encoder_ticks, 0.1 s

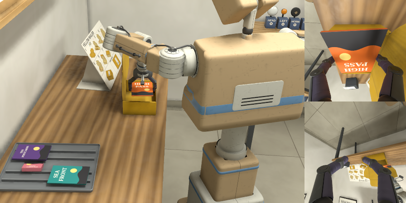R joints 78 64 -84 139 -55 -28 25, 379 -209 205, 50 40 -77, -63 78 0, 36, tips 0 -26 146, 0 26 147. L joints 95 36 -111 93 -55 -12 42, 499 254 125, 35 -8 -93, 24 97 0, 100, tips 0 59 147, 0 -57 147. Torso joints 558. Base. Camera -1209 724 1048, 83 -26 -49, -28 -96 3
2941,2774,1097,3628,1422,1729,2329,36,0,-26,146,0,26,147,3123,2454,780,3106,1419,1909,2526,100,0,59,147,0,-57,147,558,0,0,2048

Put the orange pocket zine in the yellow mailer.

2940,2775,1097,3629,1423,1730,2328,36,0,-26,146,0,26,147,3091,2384,780,2925,1467,1974,2419,85,0,47,148,0,-41,148,558,0,0,2048
